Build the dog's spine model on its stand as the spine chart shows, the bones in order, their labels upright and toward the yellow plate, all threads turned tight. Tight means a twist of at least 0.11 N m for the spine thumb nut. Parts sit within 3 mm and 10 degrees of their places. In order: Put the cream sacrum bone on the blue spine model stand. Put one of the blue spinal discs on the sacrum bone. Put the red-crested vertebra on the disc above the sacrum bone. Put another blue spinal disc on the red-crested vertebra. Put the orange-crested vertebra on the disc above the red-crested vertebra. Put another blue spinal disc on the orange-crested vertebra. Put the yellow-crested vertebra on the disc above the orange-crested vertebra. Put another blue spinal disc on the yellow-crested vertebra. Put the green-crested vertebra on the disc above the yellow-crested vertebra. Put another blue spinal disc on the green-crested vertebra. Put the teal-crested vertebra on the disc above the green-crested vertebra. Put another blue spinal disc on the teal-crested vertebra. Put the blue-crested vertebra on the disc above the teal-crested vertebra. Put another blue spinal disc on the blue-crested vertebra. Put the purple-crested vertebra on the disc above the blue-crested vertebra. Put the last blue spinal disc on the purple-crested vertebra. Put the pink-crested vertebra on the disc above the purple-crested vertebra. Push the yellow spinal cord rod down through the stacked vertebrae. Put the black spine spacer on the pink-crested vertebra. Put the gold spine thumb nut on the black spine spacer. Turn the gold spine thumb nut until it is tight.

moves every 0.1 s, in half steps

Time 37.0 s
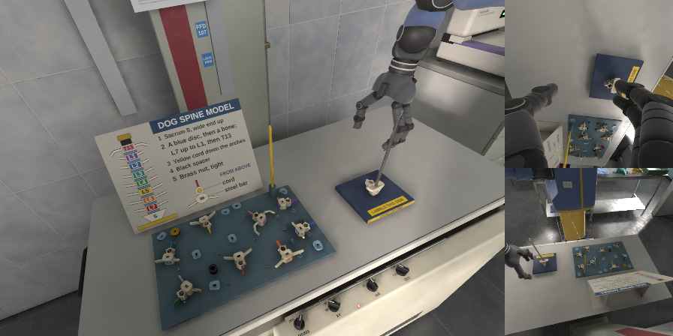C542 R577612407485599493546501411095t500436677i515552678m485554678e690515367

R430438518502494497500t500509500i500488494m500488497e425430522
R427440511504496498500t500510500i500488488m500488490e428448521
R425444506504496498500t500510500i500487485m500487485
R424446500504496498500t500509500i500489489m500489486e427458518
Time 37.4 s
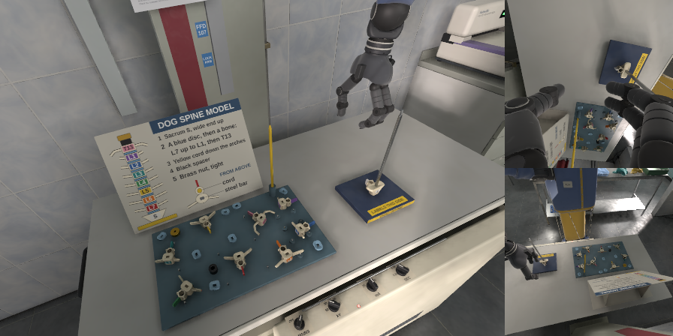C542 R562600410488599494550501413066t500447677i515535664m485537666e674502371

R422448492504494498500t500511492i500491494m500490491e423438507
R420450487504494498500t500512487i500498498m500497496e423436502
R420452479501494498500t500512484i500497499m500497499e425452506
R419456477501494498500t500512489m500497500e428466509
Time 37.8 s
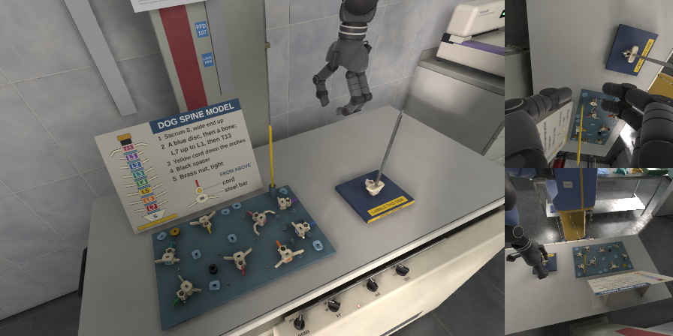C542 R547591408490599495553501415046t500461664i515530660m485531660e657489373

R419462472501496498500t500509494e429472508
R418466467504496498500t500501502i500498499
R419468461504494498500t500501502i500493498m500494498
R419472456501494498500t500499499i500499500m500499500
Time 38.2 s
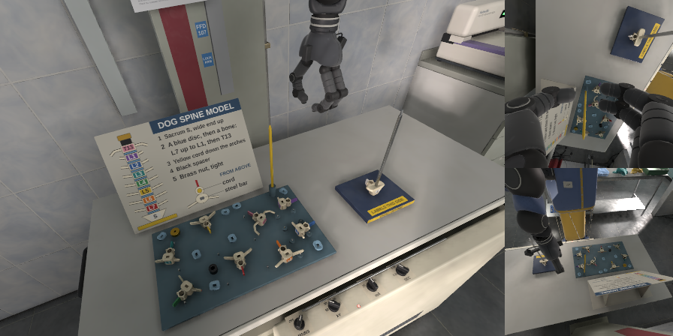C542 R528583401492600497557501418035t500468661i515525659m485526659e641482374

R420478454501494498500t500506497m500499500e424464491
R421482453503494499500t500503498i500503501m500502501e420448479
R422488446504494498500e423464486
R423494445501494498500e426486497
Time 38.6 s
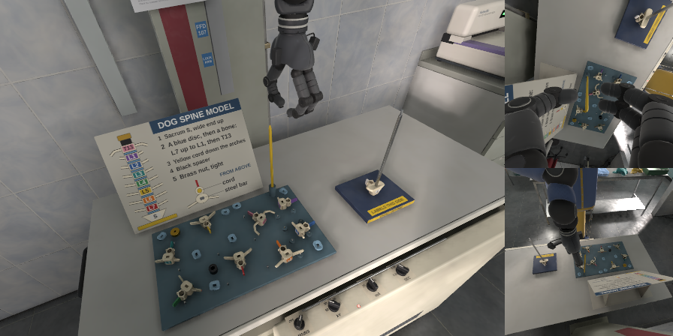C542 R511581390495600498560501420033t500471658i515527660m485527660e624473371

R424504447501496498500e427498502
R426510448501496498500e426502501
R427518447501494498500e424506500
R427524447501494498500
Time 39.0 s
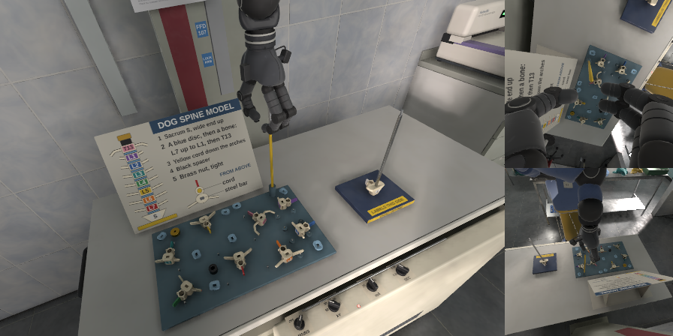C542 R495584380497600498563501423033t500471658i515527660m485527660e607472370

R429532450503496499500
R431540456503496499500
R435550461501494498500
R439560465e424532505
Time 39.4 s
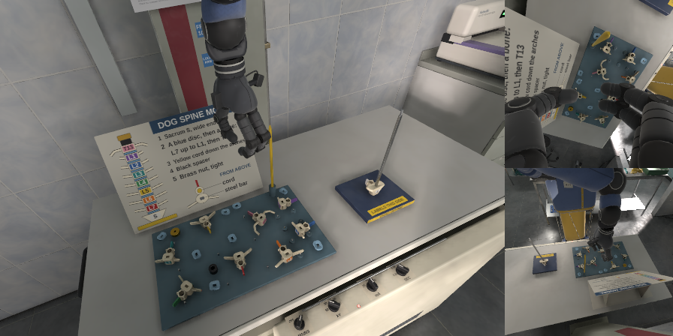C542 R481594371499600499566500425033t500471658i515527660m485527660e590476371

R444566473501496498500
R449570480
R453576485502498501500e444568521
R459578491502498501500
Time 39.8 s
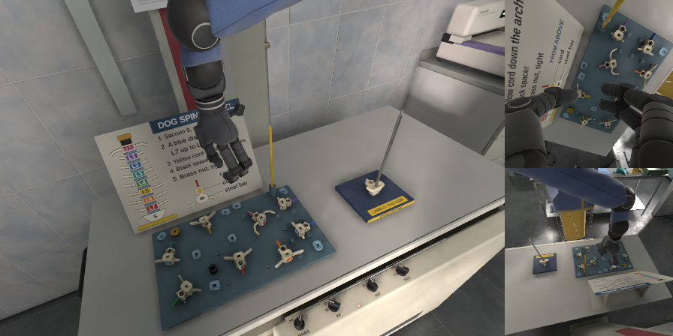C542 R470610368500600499567500426033t500471658i515527660m485527660e576485372

R466584495
R470584499502498501500
R477586501
R481584501502498501500
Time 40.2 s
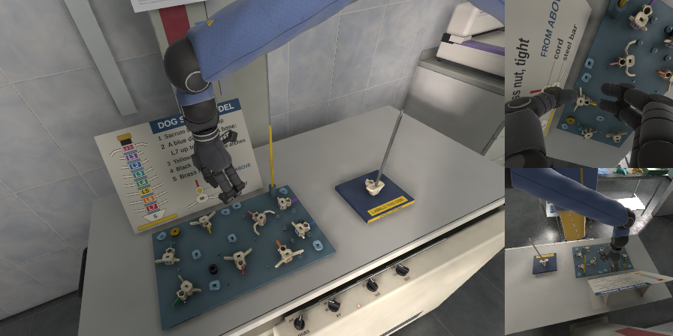C542 R464629368500600500568499427033t500471658i515527660m485527660e566498375

R487576502e470550508
R493566501
R497546498
R499528497
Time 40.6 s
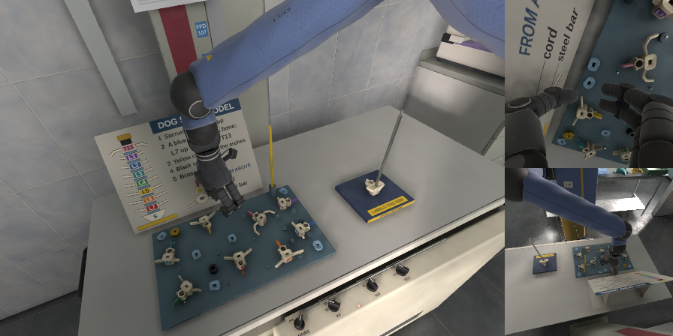C542 R463642369500600500568500427033t500471658i515527660m485527660e561507377

R501512498
hold
hold
hold
R499508495501502498500
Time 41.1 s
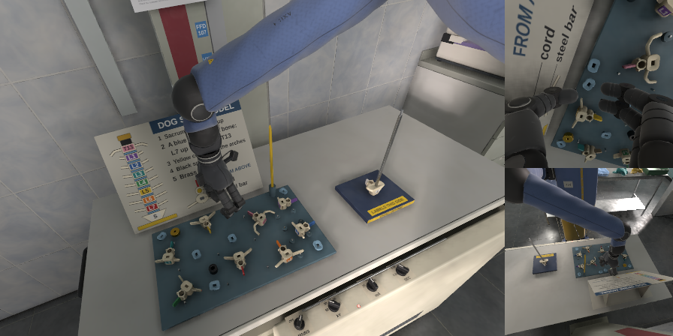C542 R463643369500600500568500427033t500471658i515527660m485527660e561508377

R499522493501504498500
R499530495
R499528497
R500524496
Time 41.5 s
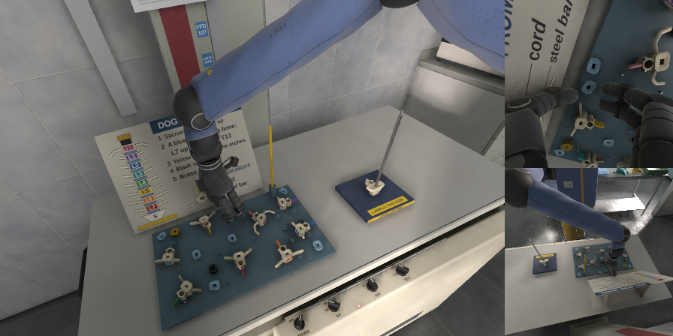C542 R463649368501600500567500426033t500471658i515527660m485527660e559512378

R500520496
R499514497
R499508497
hold
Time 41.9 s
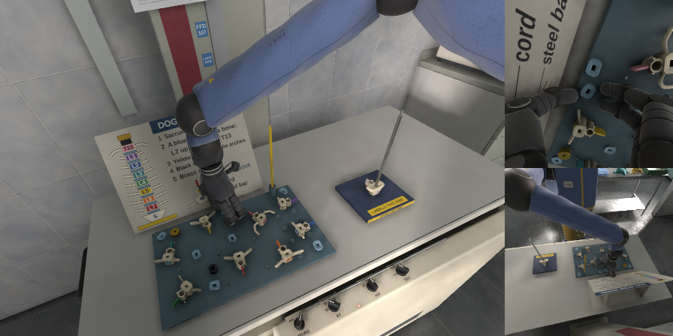C542 R463652368501600500567500426033t500471658i515527660m485527660e559515378

R499500497
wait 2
R499500497
R499502497m500501500
hold
Rt500499501
Rm500501501
hold
Rt500504501i500496501m500497501
Rt500505500m500496500
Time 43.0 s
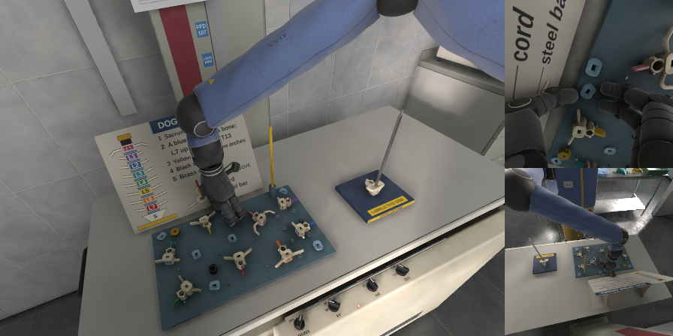C542 R463652368500600500567500426033t500472659i515527660m485527660e559515378

R499500497i500495500m500495500
R499500497t500504500i500495500m500495500
Ri500495500m500495500
Rt500502500i500495500m500495500
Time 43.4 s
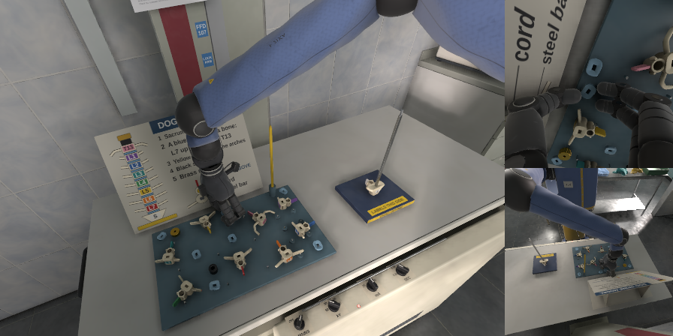C542 R463652368501600500567500426022t500477659i515521660m485521660e559515378

Rt500503500i500495500m500495500
Rt500503500i500495500m500495500
Rt500499500i500499500m500495500
Rm500495500
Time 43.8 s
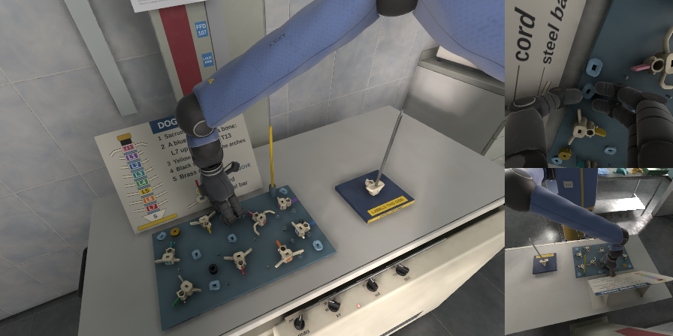C542 R463652368501600500567500426016t500478659i515518661m485515660e559515378

Ri500500499m500495500
Rm500495500
Rm500495500
Rt500502500m500501500
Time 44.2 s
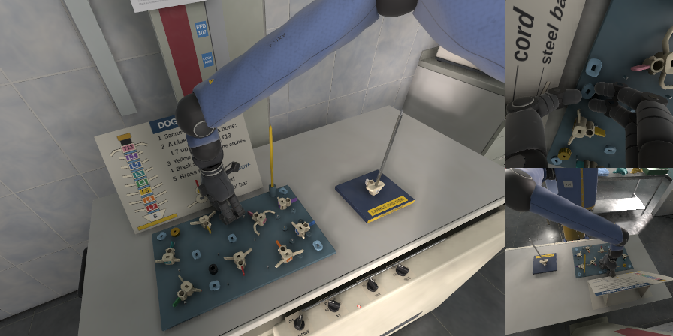C542 R463652368501600500567500426014t500477658i515518660m485510660e559515378

Rt500503499i500498499m500500499
Rt500504499i500497499m500500499
Rt500504499
R499494497t500505499i500495499m500498500
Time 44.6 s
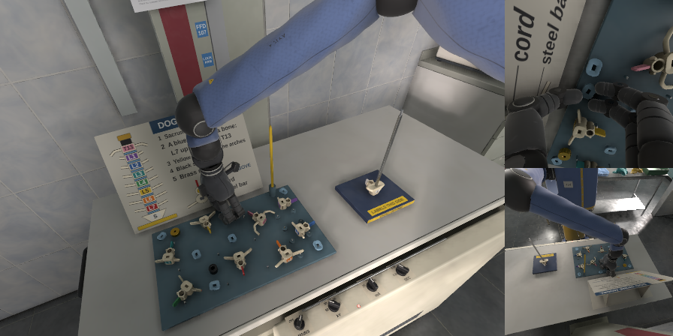C542 R463653368501600500567500426013t500479658i515518660m485510659e559515378

R499490497i500495498m500497499
R499482497t500505498i500493497
R499474497
R499468497t500504499i500494498e505480496
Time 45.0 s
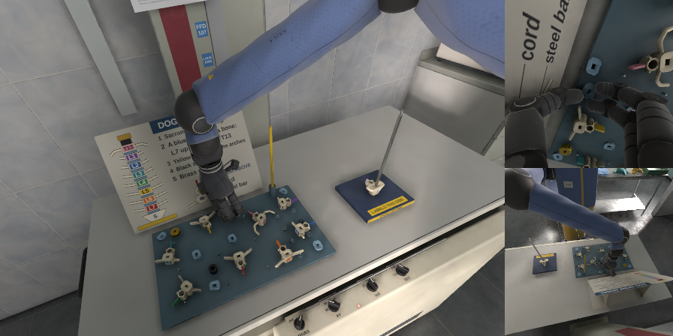C542 R463649368501600500567500426010t500480659i515519661m485507658e560513378

R501464498t500502499i500495498m500501501
R499466497
R499474497
R498484499
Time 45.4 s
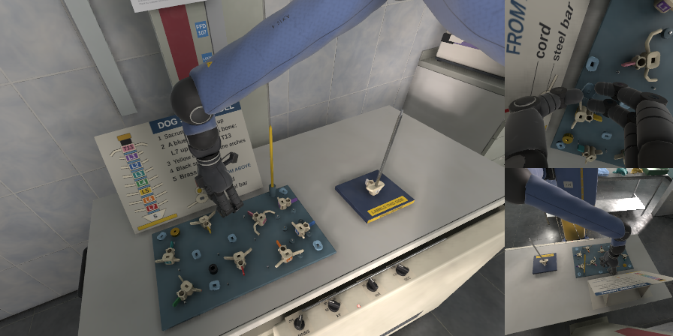C542 R463644368500600500567500426011t500479659i515518661m485508659e561509377

hold
hold
hold
hold
R505476496
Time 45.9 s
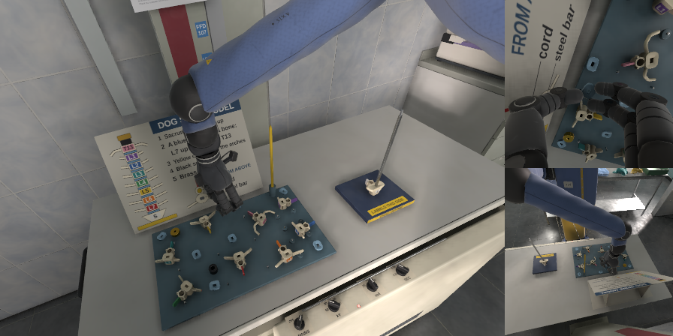C542 R463643368501600500567500426011t500479659i515518661m485508659e561508377

R513454494500498500500
R529432489
R546424485500496500500e551448499
R557418484500496500500t500503498e563442499
